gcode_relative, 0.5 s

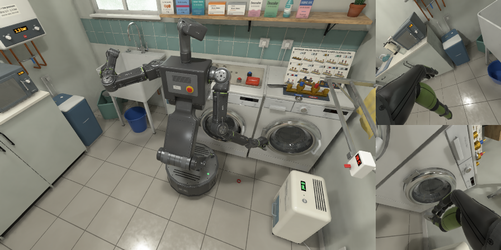R 110 -576 570, 18 -43 -88, 85 -39 37, 3, tips 16 32 124, 24 49 125, 5 50 125, -10 42 56, -22 41 51. L 76 698 1018, 0 -1 -100, 24 -97 1, 96, tips 15 12 123, 21 -106 124, 4 -106 125, -13 -107 122, -28 -104 102. Base. Camera -944 -394 1700, 67 29 -68, 35 -94 -5

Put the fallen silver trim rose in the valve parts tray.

T1 G91 G1 X24.4 Y-50.6 Z74.6 A0.4 B-12.6 C-15.6 S0.0
